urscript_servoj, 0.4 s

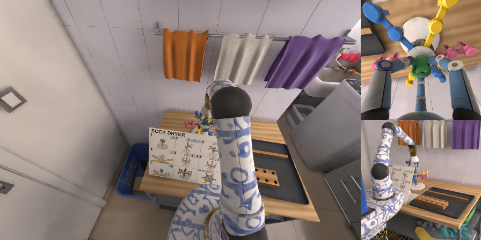R joints -25 38 -20 91 17 48 -53, 589 99 171, 12 3 -99, 62 78 9, 32, tips 0 -24 146, 22 13 146, -19 11 145. Torso joints 595. Base. Camera 17 164 798, 66 11 -74, 17 -99 0
servoj([-0.4319, 0.6605, -0.3547, 1.5816, 0.3010, 0.8326, -0.9298])
rq_move(198)
set_thumb([0.000, -0.024, 0.146])
set_index([0.022, 0.013, 0.146])
set_middle([-0.019, 0.011, 0.145])
set_torso([0.595])
set_base([0.000, 0.000, 0.0000])

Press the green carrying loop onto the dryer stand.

servoj([-0.4011, 0.7380, -0.3465, 1.4403, 0.2951, 0.9852, -0.9168])
rq_move(224)
set_thumb([0.000, -0.004, 0.137])
set_index([-0.003, -0.001, 0.132])
set_middle([0.005, -0.003, 0.131])
set_base([0.000, 0.000, -0.0001])
